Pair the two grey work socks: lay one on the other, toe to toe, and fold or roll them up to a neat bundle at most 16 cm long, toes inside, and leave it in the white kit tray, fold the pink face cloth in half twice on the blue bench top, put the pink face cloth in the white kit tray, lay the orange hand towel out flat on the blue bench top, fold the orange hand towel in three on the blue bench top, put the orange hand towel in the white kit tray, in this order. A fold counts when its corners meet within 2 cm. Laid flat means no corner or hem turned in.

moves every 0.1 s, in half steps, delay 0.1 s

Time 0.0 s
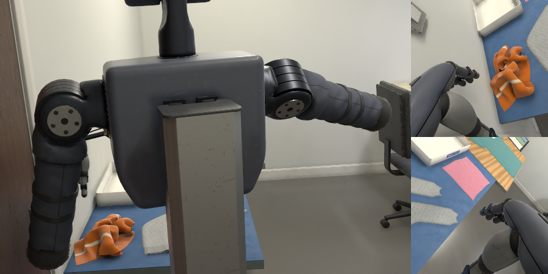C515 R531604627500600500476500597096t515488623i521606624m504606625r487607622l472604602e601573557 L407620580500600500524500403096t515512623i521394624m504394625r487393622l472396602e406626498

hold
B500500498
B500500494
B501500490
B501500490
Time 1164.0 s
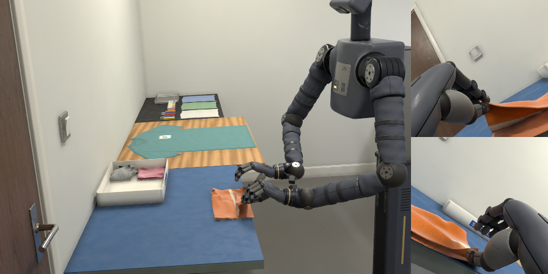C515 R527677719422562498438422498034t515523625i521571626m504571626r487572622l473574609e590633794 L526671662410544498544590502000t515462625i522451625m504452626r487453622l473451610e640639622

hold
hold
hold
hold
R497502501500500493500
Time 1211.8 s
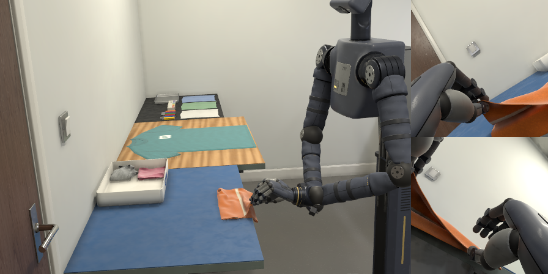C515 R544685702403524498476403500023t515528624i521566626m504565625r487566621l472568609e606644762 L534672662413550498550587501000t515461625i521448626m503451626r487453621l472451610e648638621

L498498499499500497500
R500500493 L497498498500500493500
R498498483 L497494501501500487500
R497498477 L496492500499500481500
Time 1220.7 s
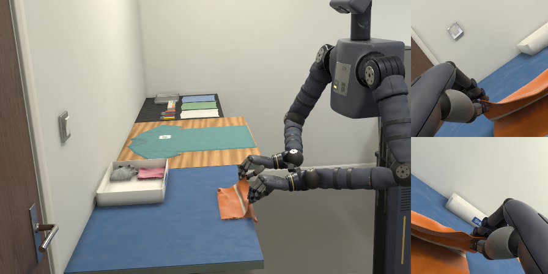C515 R527670719429571498429429498000t515539625i522550626m504548626r488547622l472549609e593634798 L532670662430571498571570501000t515460625i521448626m503451626r487453621l472451610e651638621

R499500502
hold
hold
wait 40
R490488501501500491500 L489486498501498494500
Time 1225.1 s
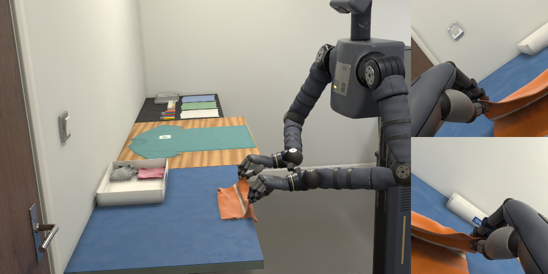C515 R527670719429570498430429498000t515539625i522550626m504548626r488547622l472549609e593634798 L532670662430571498571570501000t515460625i521448626m503451626r487453621l472451610e651638621

R481476501500500484500 L479470497502498485500
R471470502500502479500 L470462499500500479500
R469468501500500477500 L468462500500500477500
R468466500500500477500 L466462499500500477500
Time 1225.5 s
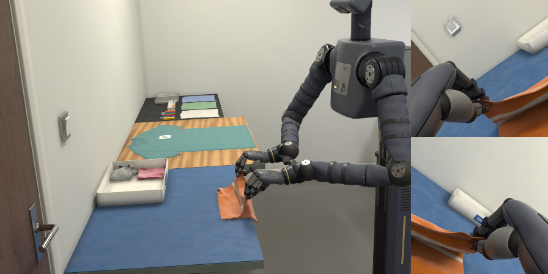C515 R524667719437577499423437498000t515539625i522550626m504548626r488547622l472549609e591632799 L528665662436577498577564502000t515460625i521448626m503451626r487453621l472451610e644637617

R464466502500500477500 L464462498500500477500
R460468502501500475500e458474496 L457464498501500475500
R455470502501500475500 L453466498502500473500
R452470499501500475500 L448468497502500473500
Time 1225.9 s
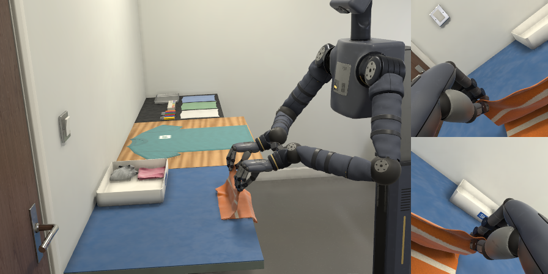C515 R515659719454589499411454498000t515539625i522550626m504548626r488547622l472549609e581626798 L519656661454589498589546503000t515460625i521448626m503451626r487453621l472451610e624630611

R450472498501500475500 L447470499501500475500
R450478498501500475500 L447476499501500475500
R450484498500500477500 L447484499502502476500
R449490500501500478500 L445492498501500478500
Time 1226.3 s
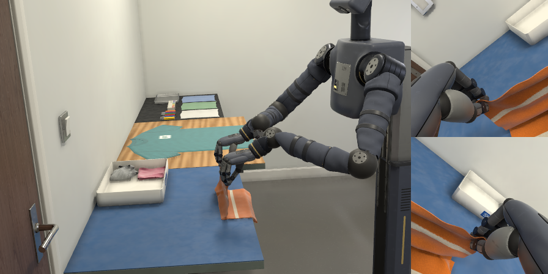C515 R505654719472596500404472498000t515539625i522550626m504548626r488547622l472549609e573621794 L508651661472596499596528503000t515460625i521448626m503451626r487453621l472451610e607624613

R450494498500500479500e464472479 L445496498500500479500e435470520
R456498500498500483500 L452500499501500482500
R461502500499500486500 L459504499501500487500
R466506499500500488500 L463506499500500488500
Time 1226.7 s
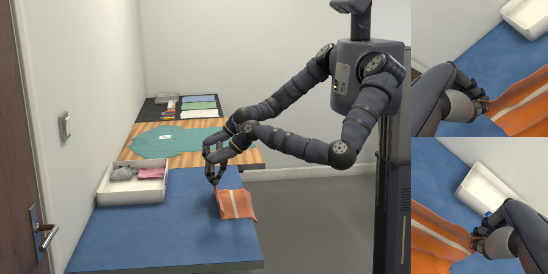C515 R495654719486599500401486498000t515539625i522550626m504548626r488547622l472549609e566616789 L497651660487599500599513503000t515460625i521448626m503451626r487453621l472451610e594618618

R468508500502500489500 L466508499499500490500
R469510501502500489500 L468512500501500491500
R472510500501500491500 L469512501501500491500
R484506500499500495500 L479506500
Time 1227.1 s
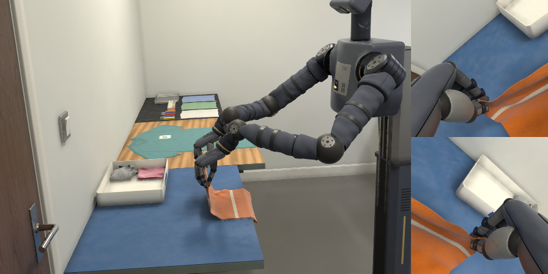C515 R488656719495600500400495498000t515539625i522550626m504549626r488547622l472549609e563613784 L490653660495600500600505502000t515460625i521448626m503451626r487453621l472451610e587614624

hold
L503500499500500500500
hold
R500500500
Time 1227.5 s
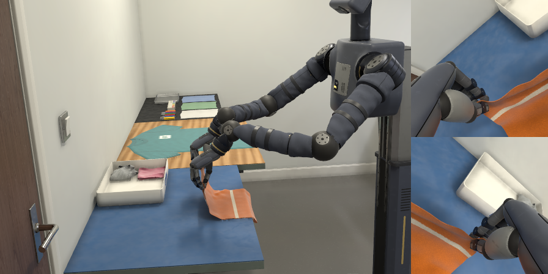C515 R487656719497600500400497498000t515539625i522550626m504549626r488547622l472549609e563613784 L488654660496600500600504502000t515460625i521448626m503451626r487453621l472451610e586614624

hold
hold
L500498500
hold
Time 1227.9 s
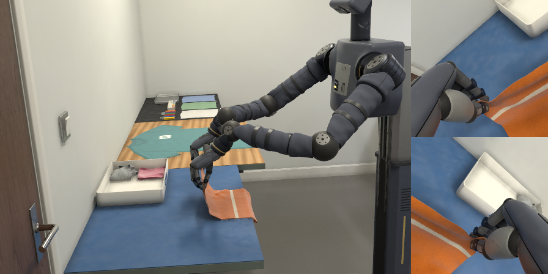C515 R487656719497600500400497498000t515539625i522550626m504549626r488547622l472549609e562613784 L488654660496600500600504502000t515460625i521448626m503451626r487453621l472451610e587614624

hold
hold
hold
hold
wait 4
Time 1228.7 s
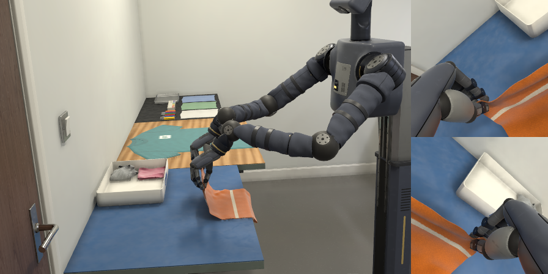C515 R487656719497600500400497498000t515539625i522550626m504549626r488547622l472549609e562613784 L488654660496600500600504502000t515460625i521448626m503451626r487453621l472451610e586614624

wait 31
R503500499 L504500500
R516500500500500504500 L518500501501500503500
R532500500500500507500 L531500502499500506500
R541500501500500507500 L538498502499500509500
R542500499499500509500 L541500501499500509500
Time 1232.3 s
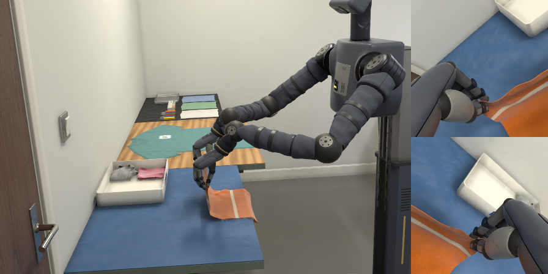C515 R491656719493600500400493498000t515539625i522550626m504549626r488547622l472549609e565616787 L493654660493600500600507502000t515460625i521448626m503451626r487453621l472451610e592617621

R544502500501500514500e522514527 L544502500499500513500
R547504500502500517500 L547502502500500516500
R550506502500500521500 L553504501500500521500
R553506501499500525500 L556506500499500525500e568524470
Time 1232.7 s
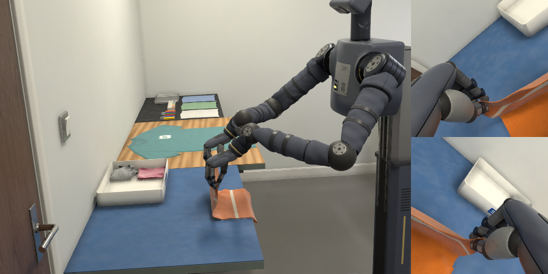C515 R501657719482598500402482498000t515539625i522550626m504548626r488547622l472549609e571620793 L502654661482598499598518502000t515460625i521448626m503451626r487453621l472451610e603623615

R555510502500500528500 L557510501500500528500e575526474
R553514501499500530500 L555516502501500531500e581530485
R550520502500500532500 L553522501499500534500e587534493
R548524501500500535500 L550524502498500536500e592534505
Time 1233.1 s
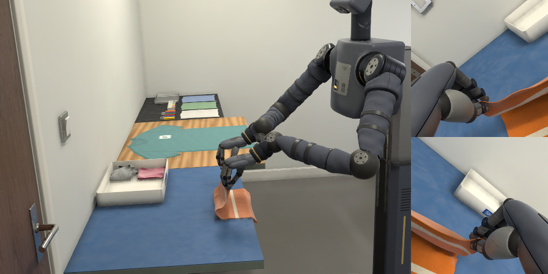C515 R512659719461592499408461498000t515539625i522550626m504548626r488547622l472549609e581626798 L514656661460592499592540503000t515460625i521448626m503451626r487453621l472451610e621629611

R544526500500500535500 L547526502500500535500e589534518
R539526500499500534500 L541528501500500532500
R535528500498500531500 L534532501500500532500
R530530501499500530500 L530534501500498532500
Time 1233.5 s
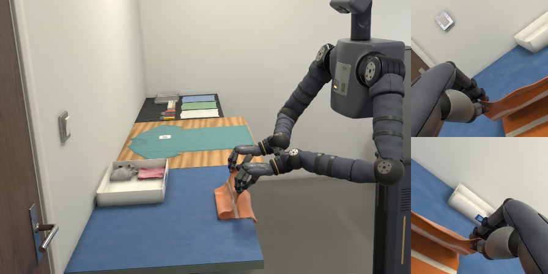C515 R520664719438579499421438498000t515539625i522550626m504548626r488547622l472549609e590631799 L523661661438579499579562502000t515460625i521448626m503451626r487453621l472451610e640636617

R527530502499500530500 L531536499499498530500e566526550
R525530501500500528500 L530536501498500527500e542512527
R522526499501500526500 L525532501498500524500e522504513
R519522499501500522500 L520526502500500521500e506500501
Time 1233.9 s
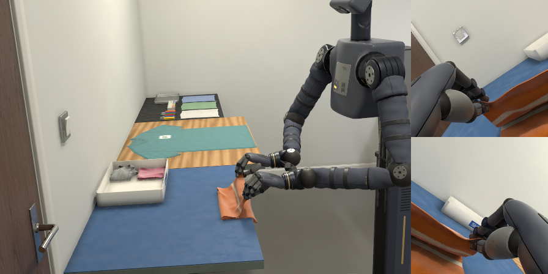C515 R526670720423564499436423499000t515539625i522550626m504548626r488547622l472549609e595635796 L529668661423564498564577502000t515460625i521448626m503451626r487453621l472451610e650640624

R512512500500500512500 L511512502501500514500e499498497
hold
L498500499500500500500
hold
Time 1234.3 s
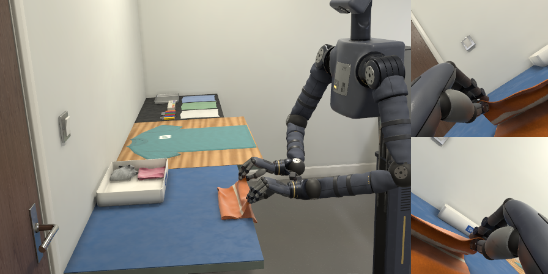C515 R527672719418557499443418499000t515539625i522550626m504548626r488547622l472549609e596636795 L531670661418557498557582502000t515460625i521448626m503451626r487453621l472451610e650640624

hold
hold
R503508502500500507500 L505508499499500506500
R508516502499500513500 L510518499499500513500
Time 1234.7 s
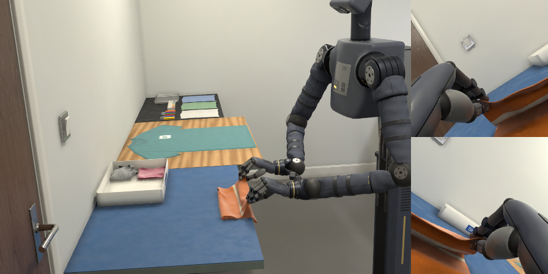C515 R528672720417556499444417499000t515539625i522550626m504548626r488547622l472549609e596636794 L531671661417556497556583501000t515460625i521448626m503451626r487453621l472451610e650639623

R512520500499500518500 L512524500501500519500
R512522500500500521500 L512526500500500521500
R513522498500498521500 L512528503500502521500
R512522500501500519500 L512526503501502519500
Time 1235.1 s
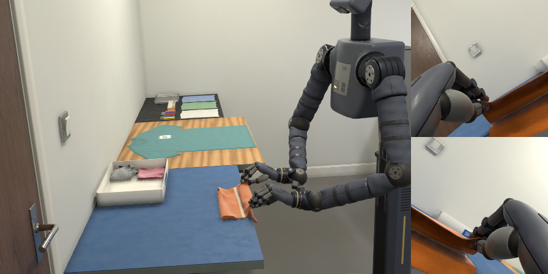C515 R530676720410543498457410499000t515539625i522550626m504548626r488547622l472549609e598639790 L533676661410543498543590501000t515460625i521448626m503451626r487453621l472451610e646640624

R509520501500500516500 L509522501501500514500
R506516501500500512500 L507520500498500511500
R504514500499500509500 L504516500499500509500
R504514500499500509500 L504516500499500509500
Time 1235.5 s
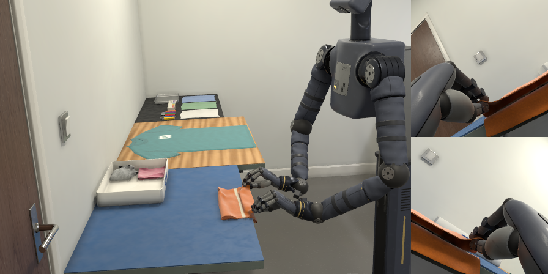C515 R531680720406534498466406499000t515539625i522550626m504548626r488547622l472549609e599640784 L535680661406534498534594500000t515460625i521448626m503451626r487453621l472451610e642641626

R504514500499500509500 L504516500499500509500
R504514500499500509500 L503516499499500509500
hold
hold
